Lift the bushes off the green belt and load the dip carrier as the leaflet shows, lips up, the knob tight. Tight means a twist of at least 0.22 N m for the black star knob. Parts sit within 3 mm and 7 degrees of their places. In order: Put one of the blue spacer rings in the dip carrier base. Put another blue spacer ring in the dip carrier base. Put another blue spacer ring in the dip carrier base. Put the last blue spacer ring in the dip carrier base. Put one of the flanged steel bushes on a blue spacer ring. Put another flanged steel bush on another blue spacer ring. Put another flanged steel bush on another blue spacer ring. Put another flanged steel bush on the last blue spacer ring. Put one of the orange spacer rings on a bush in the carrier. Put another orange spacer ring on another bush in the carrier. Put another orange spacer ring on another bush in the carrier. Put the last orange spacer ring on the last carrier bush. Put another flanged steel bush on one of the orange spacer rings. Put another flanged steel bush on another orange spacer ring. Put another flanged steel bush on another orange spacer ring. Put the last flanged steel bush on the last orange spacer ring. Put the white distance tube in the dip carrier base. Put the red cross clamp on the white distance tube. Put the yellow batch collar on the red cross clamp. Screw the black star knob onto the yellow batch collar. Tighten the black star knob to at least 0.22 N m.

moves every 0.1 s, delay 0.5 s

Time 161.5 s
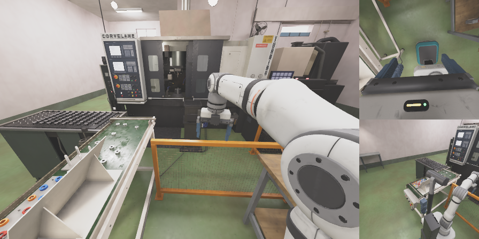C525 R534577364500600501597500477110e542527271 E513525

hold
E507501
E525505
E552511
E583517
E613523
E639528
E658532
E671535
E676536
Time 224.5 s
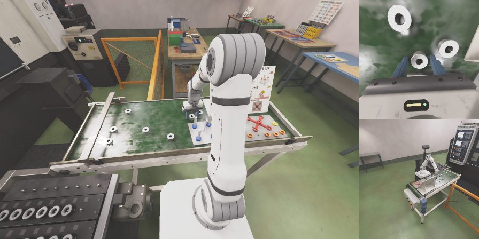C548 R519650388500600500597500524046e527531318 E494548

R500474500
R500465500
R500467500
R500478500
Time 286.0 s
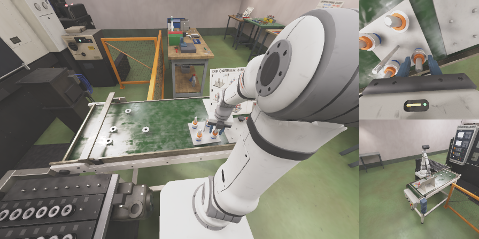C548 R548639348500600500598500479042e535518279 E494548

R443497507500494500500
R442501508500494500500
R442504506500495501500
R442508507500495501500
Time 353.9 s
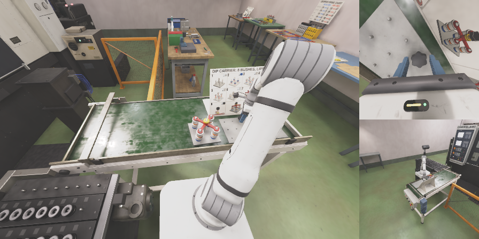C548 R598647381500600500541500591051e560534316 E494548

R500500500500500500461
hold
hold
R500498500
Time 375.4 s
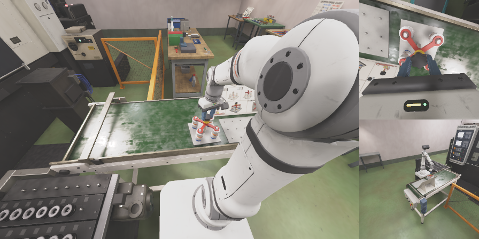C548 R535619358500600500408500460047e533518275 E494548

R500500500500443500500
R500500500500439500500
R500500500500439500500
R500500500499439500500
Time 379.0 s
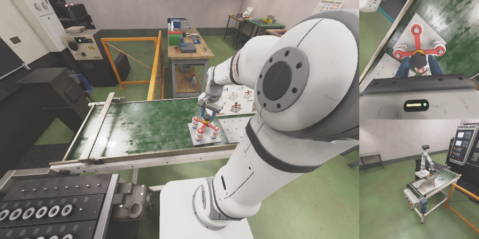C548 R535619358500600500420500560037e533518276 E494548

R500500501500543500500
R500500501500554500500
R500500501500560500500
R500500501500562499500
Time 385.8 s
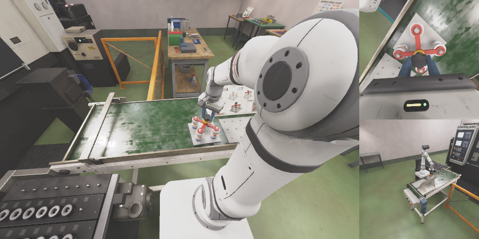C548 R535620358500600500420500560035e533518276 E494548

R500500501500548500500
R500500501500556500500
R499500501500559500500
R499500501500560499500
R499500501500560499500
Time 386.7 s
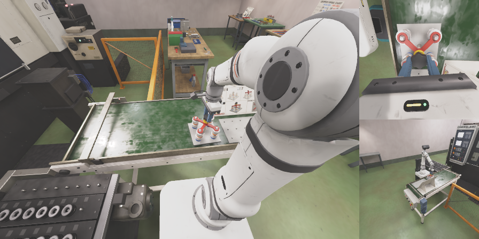C548 R535620358500600500498500600035e533518276 E494548

R500500501500560499500
R500500501500560499500
R500501501500560499500
R500501501500561499500
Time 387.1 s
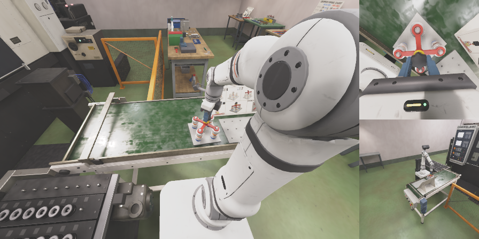C548 R535620358500600500573500568035e533518276 E494548

R500501501500561499500
R500501501500560499500
R500501501500560499500
R500501501499560499500
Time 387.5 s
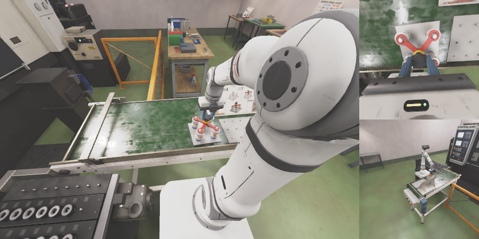C548 R535620358499600500600501493035e533518276 E494548

R500501501499560499500
R500501501499560499500
R500500501500560499500
R500501501500561499500
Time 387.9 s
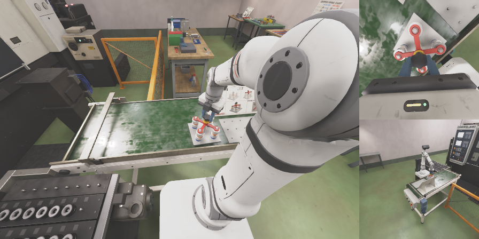C548 R535620358499600500561501421035e533518276 E494548

R500501501500559500500
R500500501500550500500
R500500501500539499500
R500500501500528499500
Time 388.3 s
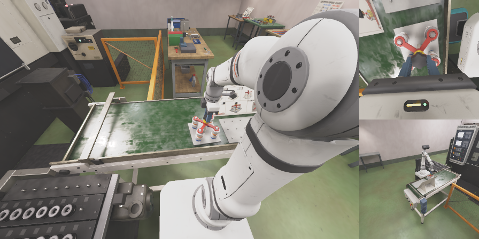C548 R535620358500600500483500401034e533518276 E494548

R500500501500520499500
hold
R500500501500506500500
hold
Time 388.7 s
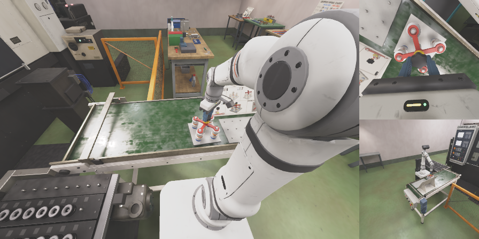C548 R535620358500600500421500438034e533518276 E494548

hold
R500500501500502500517
hold
hold
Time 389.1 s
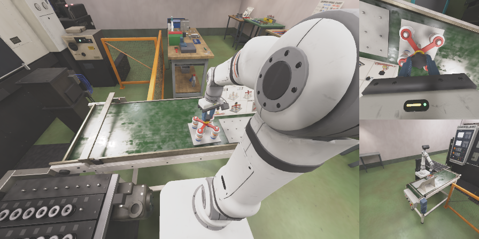C548 R535620358500600500410500456035e533518276 E494548

hold
hold
hold
hold
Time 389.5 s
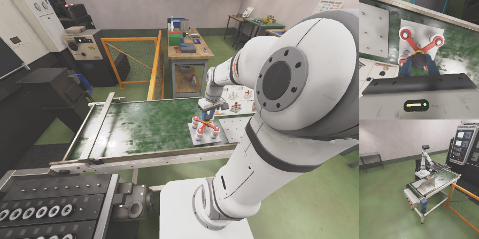C548 R535620358500600500410500457035e533518276 E494548

hold
R500489499
R500477500500500500536
R500465500
R500459500
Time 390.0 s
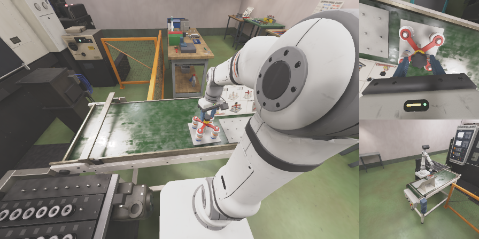C548 R535620358500600500409500458052e533518276 E494548

R500457500
R500459500
R500467500
R500476500
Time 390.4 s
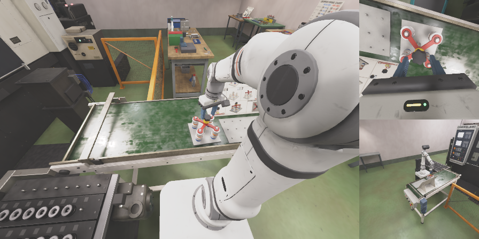C548 R535612358500600500409500458052e533518272 E494548

R500487500
hold
hold
hold
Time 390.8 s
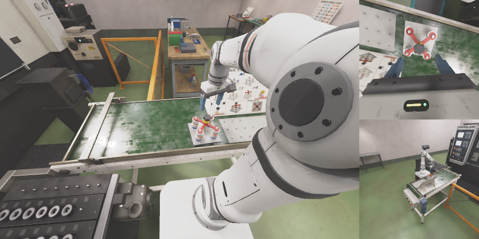C548 R535596358500600500409500458087e533518267 E494548

hold
hold
hold
hold
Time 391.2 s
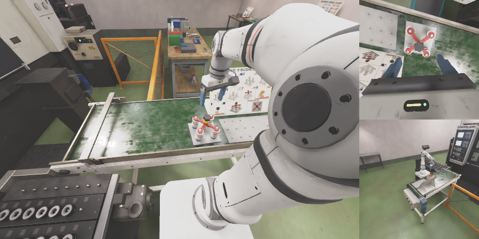C548 R535592358500600500409500458088e533518267 E494548

hold
hold
hold
hold
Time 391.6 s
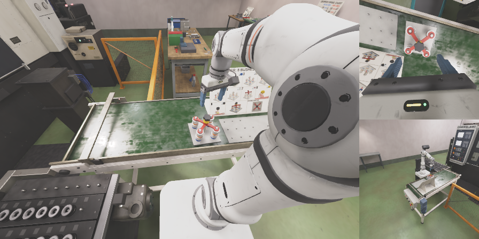C548 R535592358500600500409500458088e533518267 E494548

hold
hold
hold
hold
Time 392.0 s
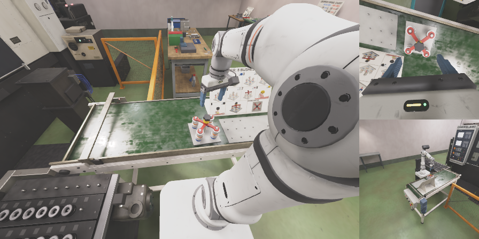C548 R535592358500600500409500458088e533518267 E494548

done
